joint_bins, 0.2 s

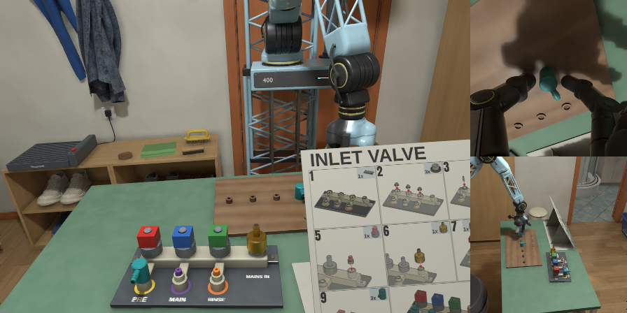R joints -2 40 13 119 -17 21 -38, 611 145 46, 2 5 -100, 39 92 5, 37, tips 0 -31 176, 30 125 157, 0 29 178, -30 122 159. Torso joints 555. Base. Camera 1335 -63 458, -90 -10 -42, -9 99 -6

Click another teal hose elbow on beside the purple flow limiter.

128 128 128 128 128 128 128 50 128 132 128 128 128 128 128 124 128 128 127 129 128 128 128 128
